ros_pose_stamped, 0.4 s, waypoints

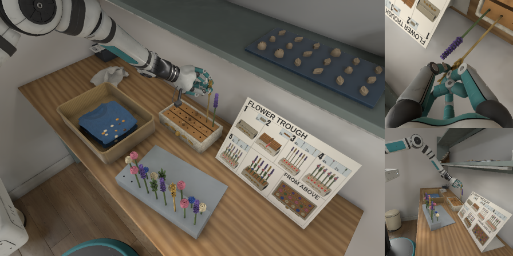R 833 43 278, 72 -47 -51, 58 81 6, 17, tips 0 -7 145, -10 3 116, 11 18 146, -12 17 146, 20 7 91. Base. Camera 294 -403 847, 47 46 -76, 72 -70 2
pose: {position: {x: 0.8330, y: 0.0425, z: 0.2779}, orientation: {x: 0.279, y: 0.824, z: -0.123, w: 0.477}}
gripper: {position: 0.0169}
thumb: {thumb_x: 0.0000, thumb_y: -0.0071, thumb_z: 0.1453}
index: {index_x: -0.0101, index_y: 0.0032, index_z: 0.1164}
middle: {middle_x: 0.0113, middle_y: 0.0180, middle_z: 0.1457}
ring: {ring_x: -0.0116, ring_y: 0.0175, ring_z: 0.1457}
little: {little_x: 0.0205, little_y: 0.0068, little_z: 0.0905}
base: {forward: 0.0000, left: 0.0000, turn_left: 0.000}

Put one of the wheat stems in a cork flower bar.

pose: {position: {x: 0.8387, y: 0.0477, z: 0.2622}, orientation: {x: 0.271, y: 0.830, z: -0.137, w: 0.468}}
gripper: {position: 0.0019}
thumb: {thumb_x: 0.0000, thumb_y: -0.0014, thumb_z: 0.1419}
index: {index_x: -0.0124, index_y: 0.0042, index_z: 0.1125}
middle: {middle_x: 0.0105, middle_y: 0.0143, middle_z: 0.1441}
ring: {ring_x: -0.0096, ring_y: 0.0129, ring_z: 0.1437}
little: {little_x: 0.0200, little_y: 0.0069, little_z: 0.0936}
base: {forward: -0.0005, left: -0.0006, turn_left: 0.000}
